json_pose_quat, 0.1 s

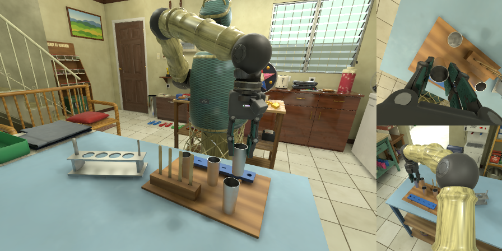R 737 334 154, 1 1 -100, 30 -96 0, 35. Camera 1193 415 363, -84 -44 -32, -47 88 1
{"arm": {"position": [0.737, 0.334, 0.154], "rotation": [0.003, -0.989, -0.150, -0.003], "gripper": 0.035}}

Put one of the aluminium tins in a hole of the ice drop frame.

{"arm": {"position": [0.740, 0.315, 0.201], "rotation": [0.003, -0.980, -0.197, -0.003], "gripper": 0.031}}
